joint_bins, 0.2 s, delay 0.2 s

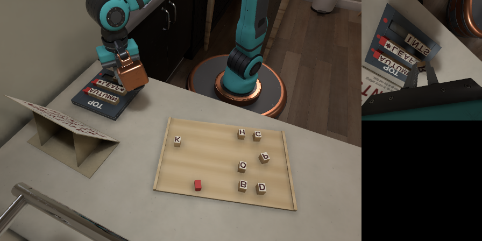R joints 45 6 104 0 70 -78, 515 -446 858, 0 0 -100, -55 83 0, 21. Camera 1045 -190 1363, -61 -8 -79, -15 99 2

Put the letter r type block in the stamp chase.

135 131 126 127 128 81 0
